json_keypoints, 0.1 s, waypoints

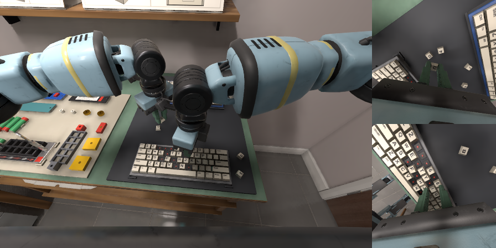R 411 -10 64, -2 0 -100, 94 -34 -2, 25. L 531 89 66, 2 0 -100, 69 -72 1, 17. Base. Head 0 51. Camera 213 0 429, 62 0 -78, 0 -100 0
{"right": {"points": [413.9, -10.1, 184.1, 389.6, -2.4, 64.7, 432.3, -17.7, 63.6]}, "left": {"points": [528.8, 89.0, 185.5, 543.5, 75.5, 65.7, 517.7, 102.3, 65.3]}, "base": [0.0, 0.0, 0.000], "head": [0.002, 0.898]}

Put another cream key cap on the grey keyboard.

{"right": {"points": [502.7, -69.5, 184.1, 482.6, -56.8, 64.4, 519.5, -83.1, 64.0]}, "left": {"points": [460.0, 68.6, 185.5, 475.9, 62.1, 65.6, 445.4, 75.5, 65.4]}, "base": [-0.3, -0.3, 0.000], "head": [0.013, 0.899]}
